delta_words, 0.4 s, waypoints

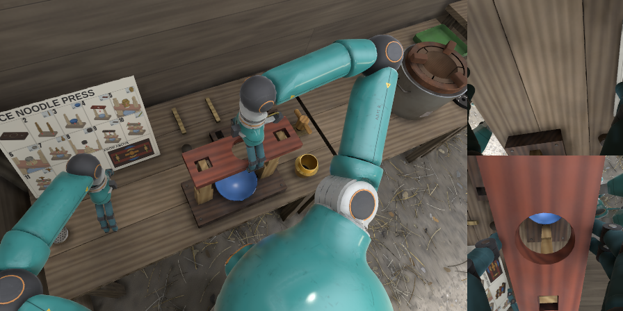R 91 718 378, 0 100 0, 43 0 -90, 94, tips 0 -56 146, 12 55 147, -12 55 147. L -287 914 291, 0 100 0, -17 0 99, 126, tips 0 89 137, 12 -88 138, -12 -88 138. Base. Camera 1020, 8 89 45, 100 -9 0

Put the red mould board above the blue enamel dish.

R down 97 near 1 tipaway 0 close 14t500527499i500481501m500479501 L right 0t500501499i500499500m500500500 B500500500
